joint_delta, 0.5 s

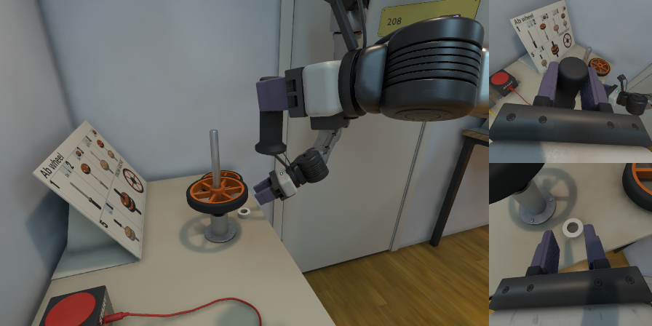R joints -7 3 -24 88 -61 -59 -97, 432 -203 74, 70 -50 -50, -58 -81 0, 36. L joints 49 26 -48 79 -64 50 -66, 620 42 417, 16 -97 -19, -99 -16 0, 33. Torso joints 525. Base. Camera 879 304 475, -56 -72 -40, -79 61 -1

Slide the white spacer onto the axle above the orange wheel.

R551506510396494542554522 L500500500500500500500467 B500500500
